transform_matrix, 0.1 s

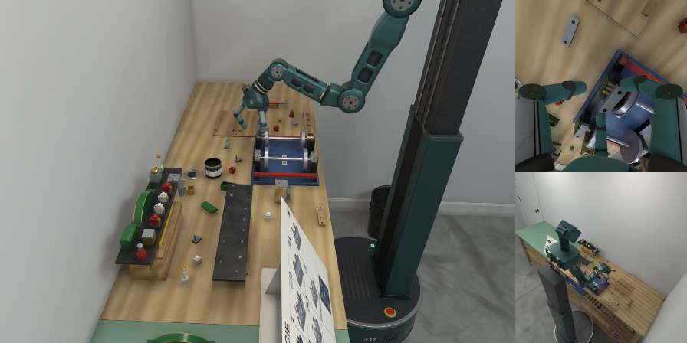R 506 -69 107, 5 -1 -100, -100 0 -5, 59, tips 0 -33 144, 35 20 146, -35 20 146. Base. Camera 447 1264 854, 3 -81 -58, -100 -4 1
matrix: -0.001 -0.999 0.052 0.506 -1.000 0.000 -0.007 -0.069 0.007 -0.052 -0.999 0.107; gripper: 0.059; thumb: 0.000 -0.033 0.144; index: 0.035 0.020 0.146; middle: -0.035 0.020 0.146
base: 0.000 0.000 0.000

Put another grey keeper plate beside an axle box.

matrix: 0.000 -1.000 -0.001 0.506 -1.000 0.000 -0.007 -0.068 0.007 0.001 -1.000 0.092; gripper: 0.044; thumb: 0.000 -0.034 0.144; index: 0.026 0.015 0.144; middle: -0.027 0.015 0.144
